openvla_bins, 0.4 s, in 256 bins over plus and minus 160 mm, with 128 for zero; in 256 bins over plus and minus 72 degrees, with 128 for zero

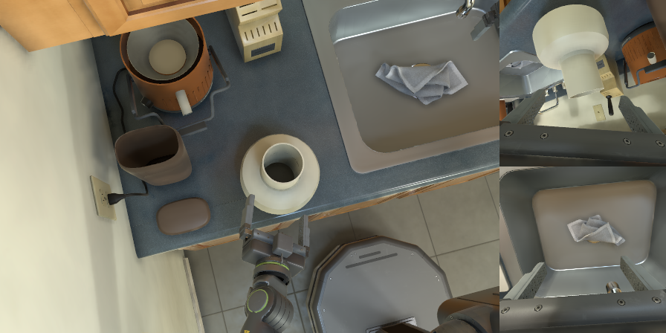R 556 -306 1124, 0 18 98, -97 24 -4, 110. L 55 91 1013, 10 -75 65, -89 -36 -28, 110. Camera 2151, 0 -18 -98

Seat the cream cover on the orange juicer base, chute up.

128 128 128 128 128 128 255 129 125 135 130 133 119 255
